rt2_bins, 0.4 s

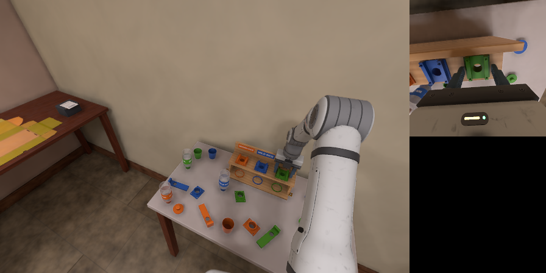R 641 -99 140, 0 -1 -100, -28 -96 1, 63. Base. Camera 8 166 856, 75 14 -65, 19 -98 0

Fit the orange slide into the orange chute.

0 112 149 149 129 132 143 133 128 128 128
